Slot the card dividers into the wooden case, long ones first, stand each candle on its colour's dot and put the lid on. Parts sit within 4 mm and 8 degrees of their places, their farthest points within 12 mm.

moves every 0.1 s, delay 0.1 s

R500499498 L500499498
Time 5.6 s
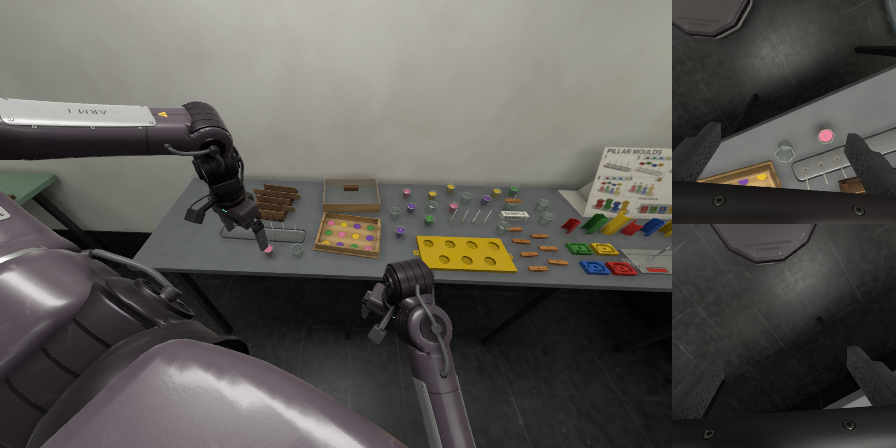C546 R533646305500600500415500553110e548624222 L445618351500600500415500553110e399522299 E532546

R500502498 L500502498
R501509499e500509502 L500509498e500510502
R501518499e500518502 L500517498e500519501
R501523499e500521501 L500522499e500524502
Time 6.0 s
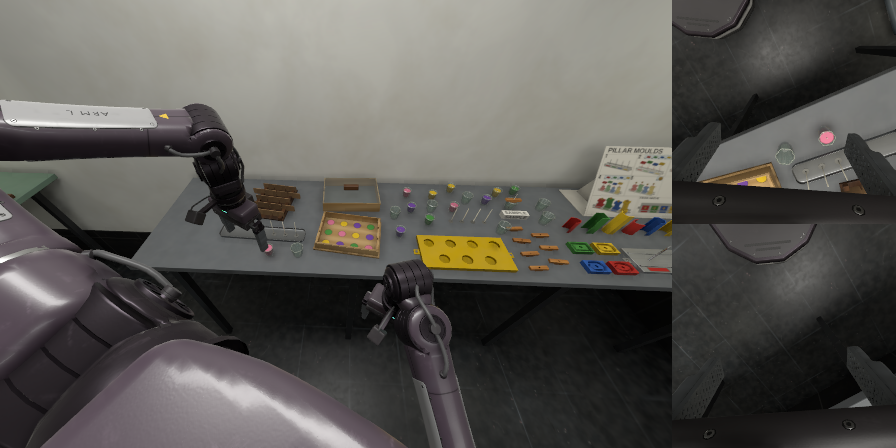C546 R533646305500600500415500553110e548623222 L445619351500600500415500553110e399521299 E532546

R500523499e500520501 L501522499e500523503
R500521498e500520501 L500521498e500522502
R500518498e500520502 L500517498e500520500
R500512498e499518504 L501511498e501517499
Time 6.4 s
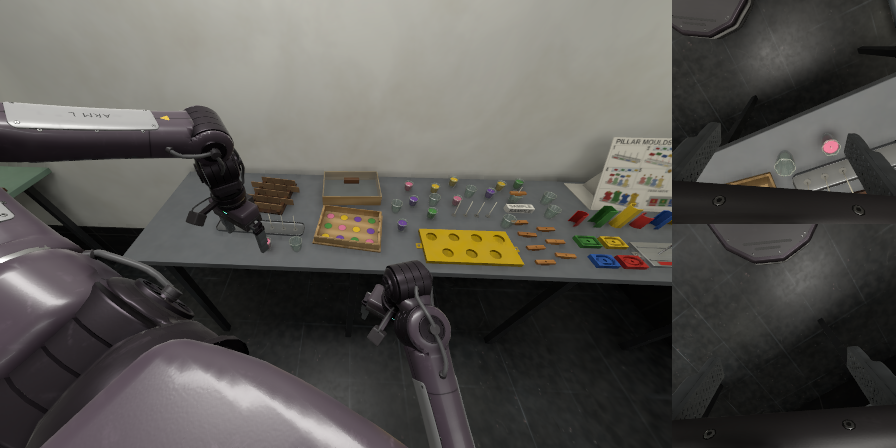C546 R533647305500600500415500553110e548623222 L444620351500600500415500553110e399521299 E532546

hold
L500499498
hold
hold
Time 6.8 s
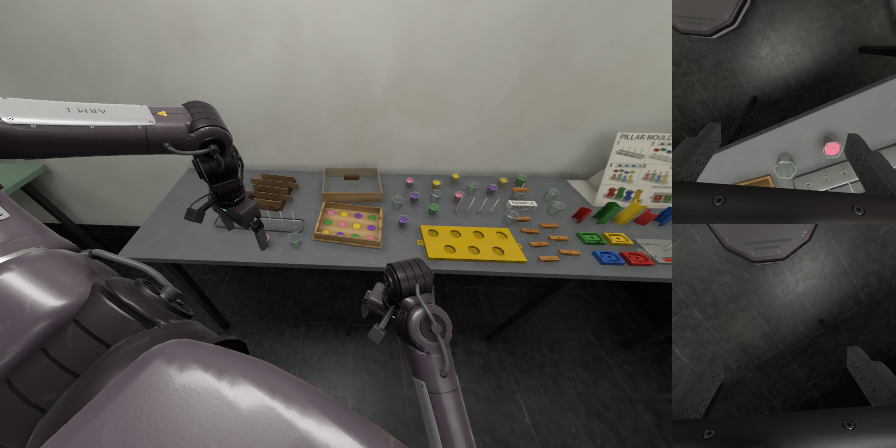C546 R533645305500600500415500553110e548624222 L445618351500600500415500553110e399522299 E532546

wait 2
L500500499
L499501499
L498502499500501499500e496507499
L497503499500502498500e494512499
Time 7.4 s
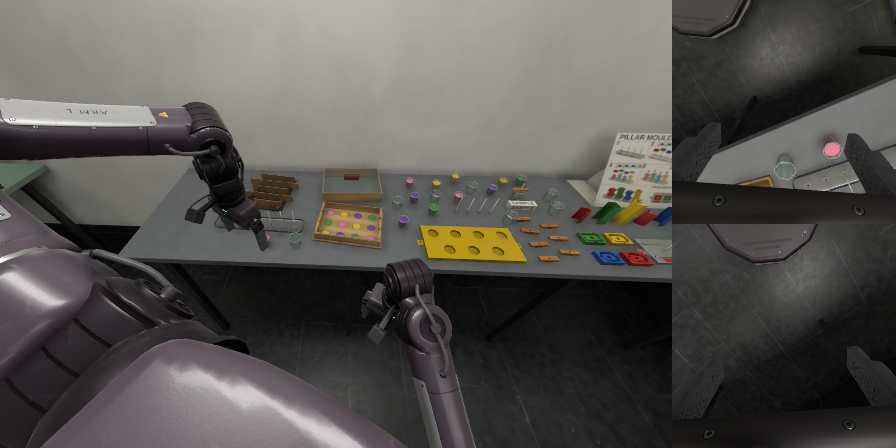C546 R533646305500600500415500553110e548624222 L444619351500600500415500553110e399522299 E532546

L497505500500502497500e493512498
L497507500500503497500e493512498
L498509500500504496500e493517499
L499510500500505496500e493520500
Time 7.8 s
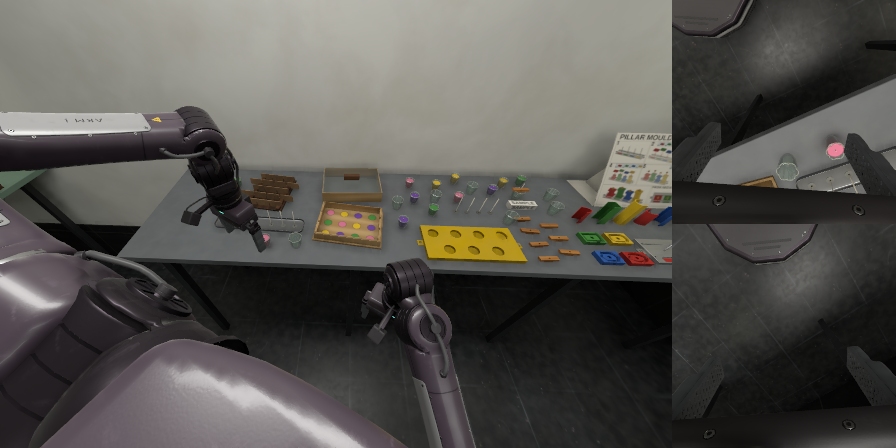C546 R533646305500600500415500553110e548624222 L443621352504600499417504556110e396526298 E532546

L501512500500507496500e494520501
L504514499500508496500e495524503
L506515499499509496500e496525505
L509516500499511495500e499524507
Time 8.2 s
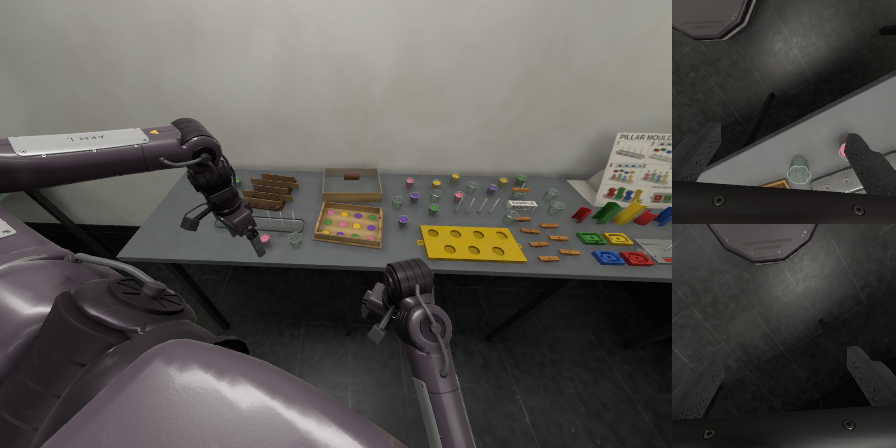C546 R533646305500600500415500553110e548624222 L443627352511599498423509564110e393535297 E532546

L511517500500512496500e502524509
L500499498500500500500e499502500
Le500492498
L498495497
